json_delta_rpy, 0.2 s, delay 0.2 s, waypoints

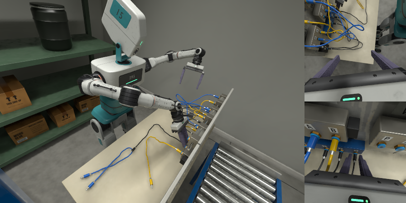R 607 36 71, 55 0 -83, 1 -100 0, 28. L 381 409 252, 11 -39 -91, -96 -28 0, 128. Base. Camera 703 -580 764, -44 68 -59, 77 62 14

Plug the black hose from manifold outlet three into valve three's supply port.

{"right": {"position": {"x": -6.2, "y": 0.3, "z": 9.8}, "rotation": {"roll": 0.1, "pitch": 0.6, "yaw": 0.0}}, "left": {"position": {"x": -0.5, "y": -11.0, "z": -2.1}, "rotation": {"roll": 0.1, "pitch": 0.0, "yaw": -0.4}, "grip": 0.69}, "base": {"forward": -0.3, "left": 0.0, "turn_left": 0.0}}
